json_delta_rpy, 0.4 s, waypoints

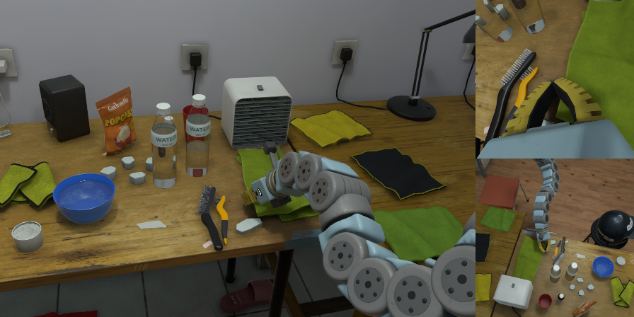R 642 123 776, 64 20 -74, 30 -95 0, 0. Base. Camera -135 515 1471, 75 -34 -56, -37 -93 7

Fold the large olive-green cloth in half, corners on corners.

{"arm": {"position": {"x": 0.4, "y": 0.1, "z": -4.0}}}
